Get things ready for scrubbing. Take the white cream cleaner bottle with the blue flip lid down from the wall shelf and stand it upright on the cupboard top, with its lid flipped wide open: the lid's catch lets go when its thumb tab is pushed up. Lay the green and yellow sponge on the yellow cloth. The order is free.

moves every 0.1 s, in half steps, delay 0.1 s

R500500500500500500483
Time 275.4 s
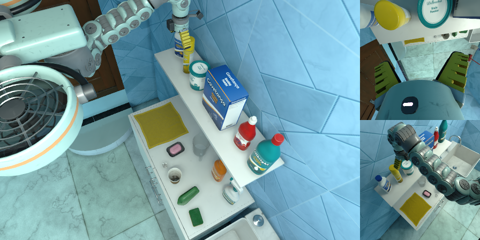C557 R501663463500600500546500411087e465617447

R503504518501498494500
R509512547503496483500
R508520575507492474500
R509526592511492467500
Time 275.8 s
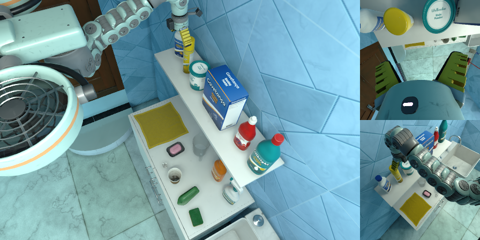C557 R502665470507600502547498412083e463618449

R505526596513492463500
R500526593516492463500
R493522589520494463500
R487520583523494465500
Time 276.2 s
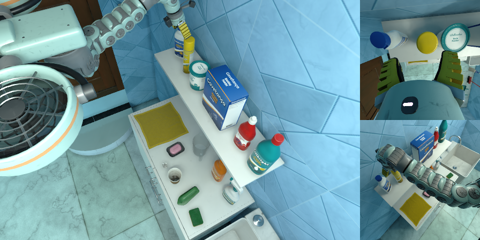C557 R503671490532594512551494414071e455627458

R480518575524494468500
R474514566526494469500e447562503
R471510555525494471500e452562494
R475506541522496476500e471564487
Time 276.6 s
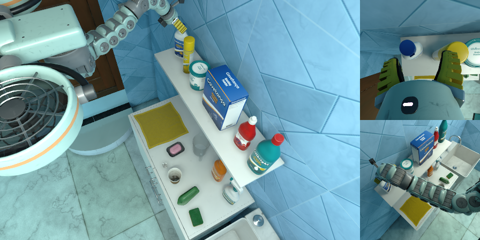C557 R498675505550581529554497416071e445640461

R481504528516496486500e491550488
R489504514509496494500e499526495
R497500505
hold
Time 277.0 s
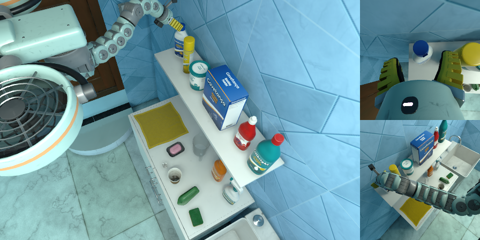C557 R495676510557573538555500417071e441649459

hold
R515516507503500495486
R529532513506500490500
R536540517507500488500
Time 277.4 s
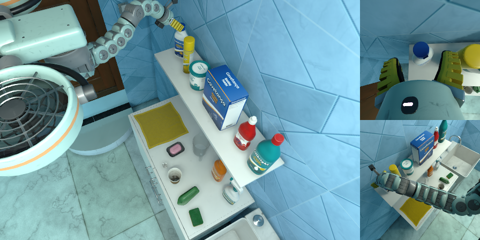C557 R497678511559571539555500417071e441650459

R535536519506498490500
R527530517
R519518511
R510510506
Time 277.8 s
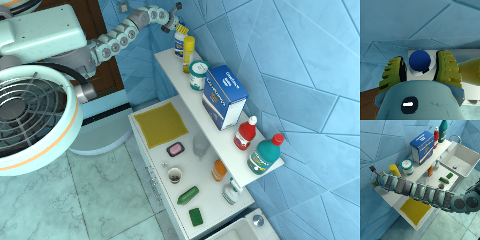C557 R503685515562567541556500417059e444653461

hold
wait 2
R500500500500500500468
hold
hold
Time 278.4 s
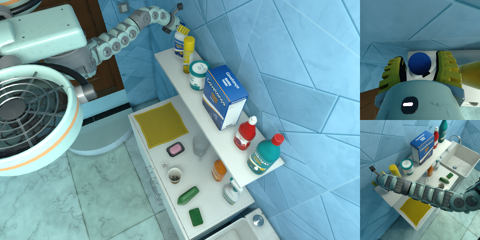C557 R504686515562566542556500417059e445653462

hold
hold
hold
hold
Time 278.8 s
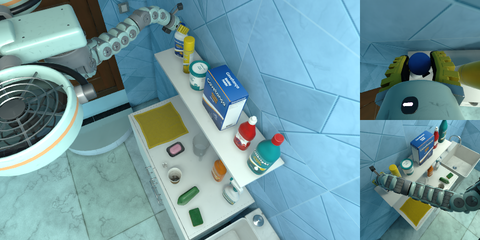C557 R504686515562566542556500417037e445653462

hold
hold
hold
R499482502
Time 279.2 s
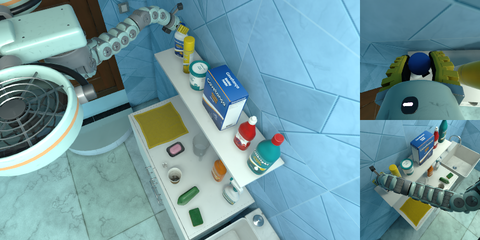C557 R504686515562566541556499417037e445653462

R495466501500504500500
R480454502503516499500
R461458499503528499500
R434474500503534499500
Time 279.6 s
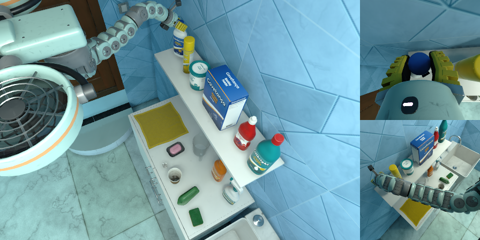C557 R502681515564567538552500414037e443651463

R414488499500536500500
R397496501501528498500
R392496500503516499500
R389496498
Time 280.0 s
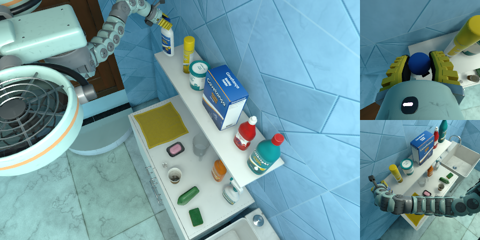C557 R485679514571567523531499405037e429654467

R389498498500498500500
R390504501500492500500
R397514501500490500500
R421532499500492500500
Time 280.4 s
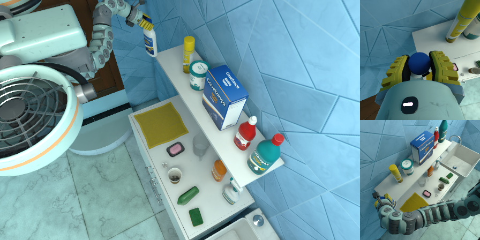C557 R458680514570567524532500405037e416661465

R453544500501494498500
R482532499
R493508500
R499494502
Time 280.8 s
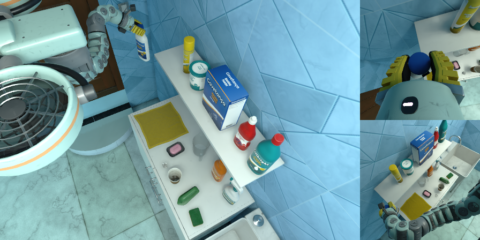C557 R449688513570566527536500407037e410669462

hold
hold
R500500500
R500508500
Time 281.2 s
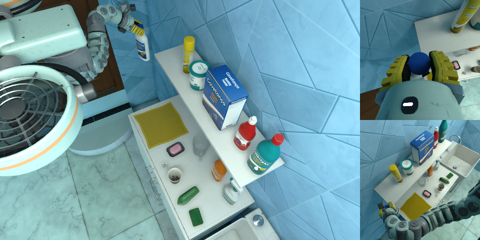C557 R449687514570566527536500407037e410669462

R500516500
R500516500e502522501
R500510500e498516503
R498516499e506526501
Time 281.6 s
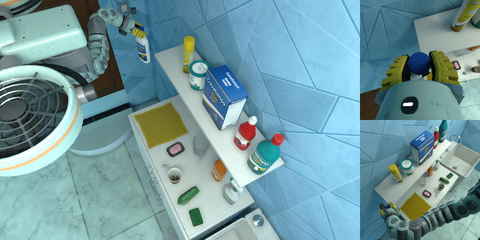C557 R450692514570566526536499407037e410671462

R500510500e502516501
R497524501e504530500
R498518499e500522500
R500524500e504524498
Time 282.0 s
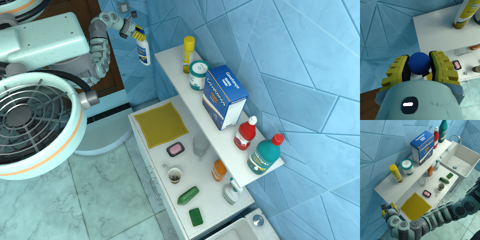C557 R450697514570566526536499407037e409676462

R498536499e504536498
R498542499e497544501
R497542501e497546501
R500538500e499544502
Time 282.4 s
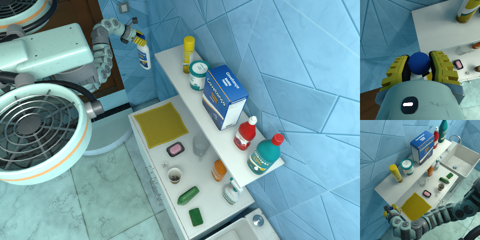C557 R449704513570566527536500407037e410684462

R500530500e500542504
R499518502e498524503
R502522501e506522501
R500522500e481532505
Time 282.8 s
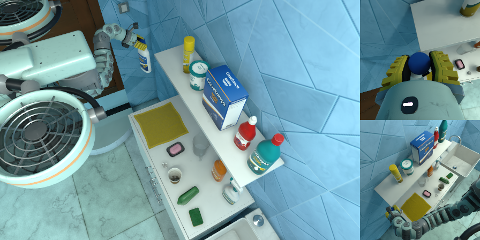C557 R449712514570566527536500407037e409692462

R500526500e492538502
R498522499e495538501
R504520498e509536501
R501534498e504544500
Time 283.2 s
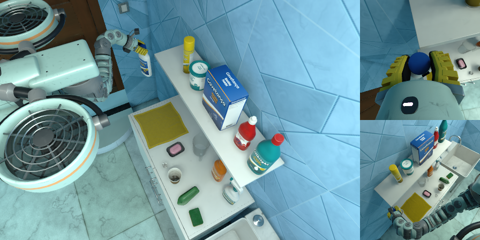C557 R449720514570566528536500407037e406701462

R498544499e513552501
R499540502500500500490e510550503
R502538501e521548501
R497538501e503546502
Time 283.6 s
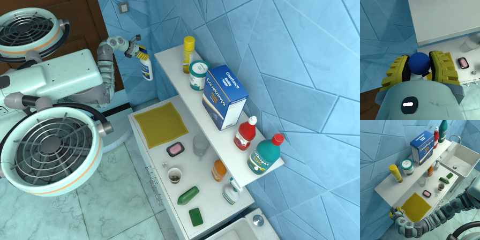C557 R450729514569567527536500407037e407710463

R497536501e516546500
R497538501e502546501
R500540500e516548500
R497540501e503548502
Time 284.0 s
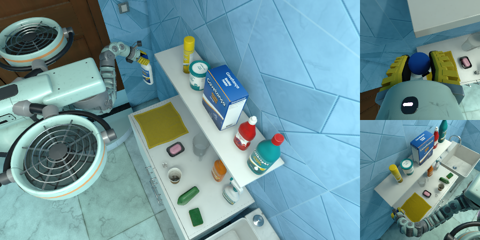C557 R449740514569567527537500407037e407720463

R500538500e519546500
R496536502e499544502
R499534502e516546500
R496534502e503546502
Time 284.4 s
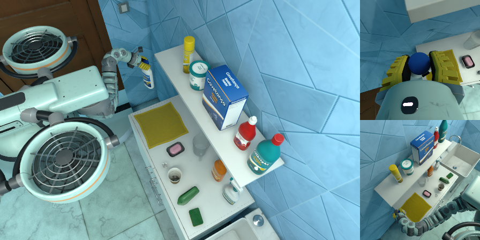C557 R449750514569567527537500407037e407730463

R501534498e522544499
R497526501501500498500e498538503
R499512502
R496506502e511520502
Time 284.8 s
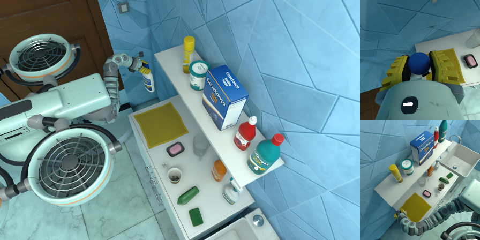C557 R449758514570566527537500407037e406740463

Re532504494
R498500499e534500495
Re534496495
R500498500e534498495
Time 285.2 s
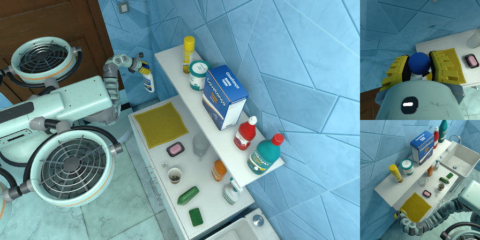C557 R449759514570566528536500407037e406741463

Re534498495
hold
hold
R504502493500492500500
R513504482500484500500
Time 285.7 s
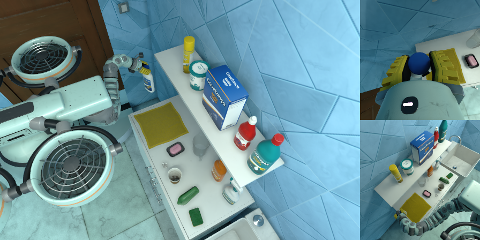C557 R449759514570566527536500407037e406741463

R523510465498476499500
R529510459499468497500
R532516451498464499500
R533516450498462499500
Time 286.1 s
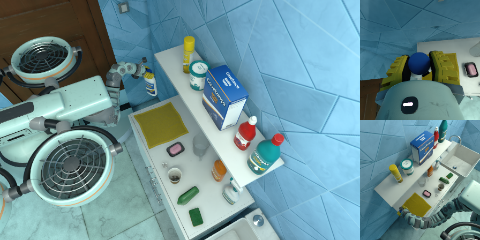C557 R454763506562566542555501417037e407748454

R535516451498462499500
R536518449498462499500
R537518443498462499500
R539522435497462498500
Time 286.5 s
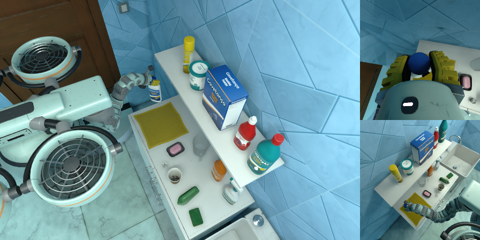C557 R462767495547567557577501436037e412755443

R545526426498462496500
R549530420499462497500
R548534412497468501500
R548532412498474499500
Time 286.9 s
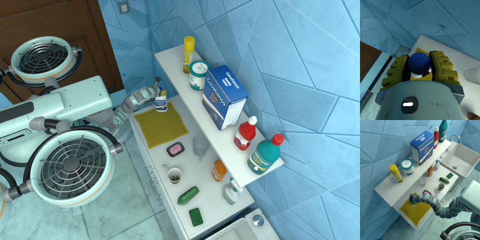C557 R470772480533566567590500456037e422760431

R547532411500478500500
R548534410500482500500
R546534409498486499500
R546534409497490501500
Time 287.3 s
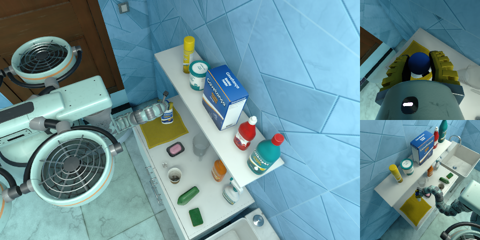C557 R482781458521566573596500473037e433764420

R549532408498496499500e551526431
R547532407e548534412
R544534405e542530404
R545532406500502500500e536524402
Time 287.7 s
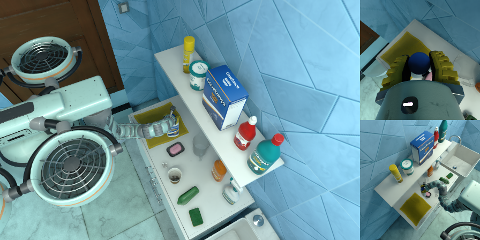C557 R492789438519566573597499476037e444769406

R544532408e531518399
R542534408500504500500e526510399
R544532408498506499500e524500402
R544534408498506499500e526494418
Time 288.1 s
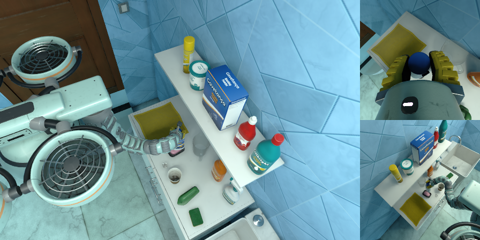C557 R500797421519566573597500474037e451774384

R540542419
R532552435498502499500
R520562459
R512566477497502501500
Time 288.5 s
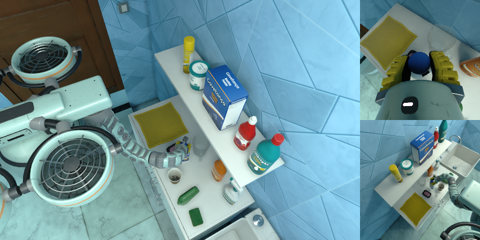C557 R509809402522566572596500471037e456773370

R504560493
R502552501
R499538506
R500524504
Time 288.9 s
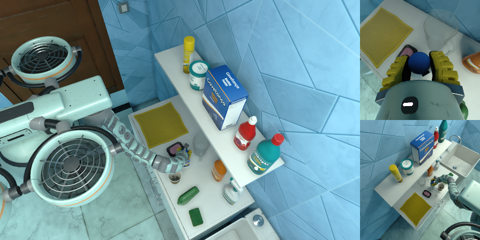C557 R510822399523566572595500470037e459774369

R502512504
R501508503
hold
hold
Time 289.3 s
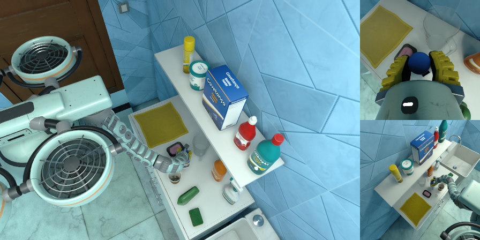C557 R511824400523566571595500470037e461775369

R497502501500500500525
R496500502
hold
hold
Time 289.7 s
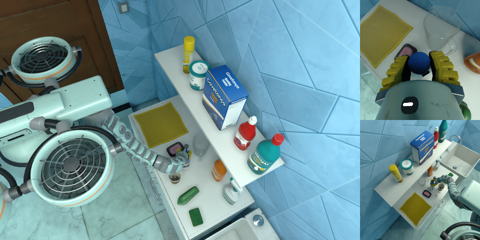C557 R510824400523566571595500470037e460775369

hold
hold
R500498500
hold
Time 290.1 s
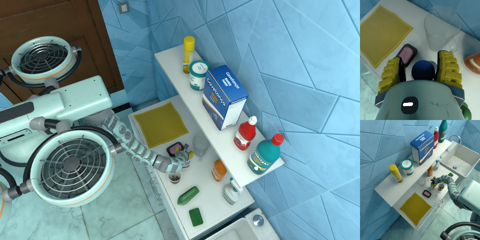C557 R510824400523566571595500470062e460775370

R500498500503508499500
R502496501505520499500
R503496499507530497500
R503494499508534495500
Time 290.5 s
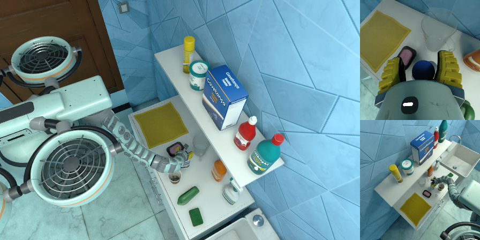C557 R510824400528565571593500464062e457776370

R503494499510538495500
R503492499510538495500
R504494500510538492500
R503494502508538491500
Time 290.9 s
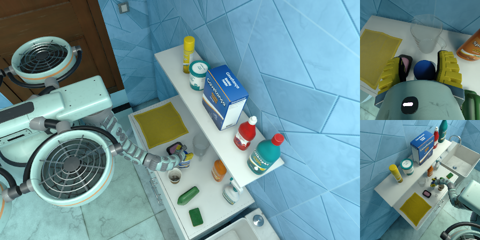C557 R511822400548559564580500440062e447782374

R503496499507538492500
R504496498505538491500
R503498499505538491500
R502500501506538490500
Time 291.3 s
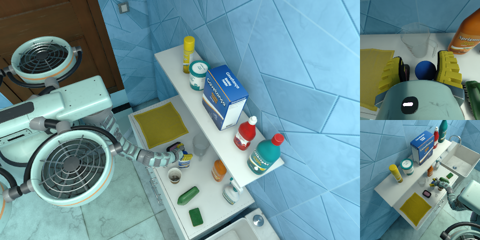C557 R512821399570552549557500418062e437785381

R503500499506538490500
R500502500505536491500
R500504500502530492500
R501504503501524494500
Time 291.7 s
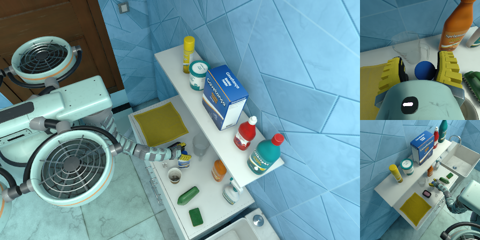C557 R513821399584545530533500406062e430787390

R501502503501514498500
R501502503500506500500
hold
hold
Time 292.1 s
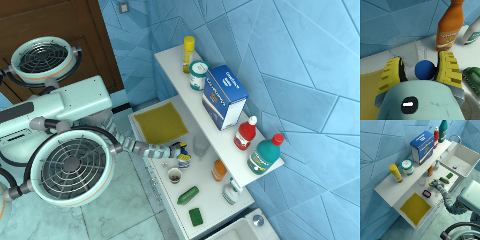C557 R513821399587544522524500403062e428787394

hold
R497504489500500500470
R495506478
R494506482
hold
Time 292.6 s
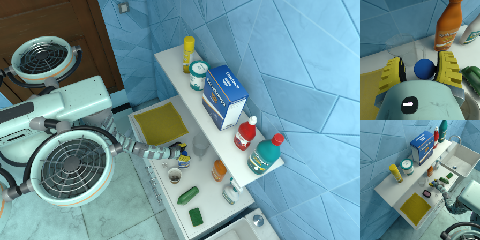C557 R513822397587544522524500403060e428788392

hold
hold
hold
hold
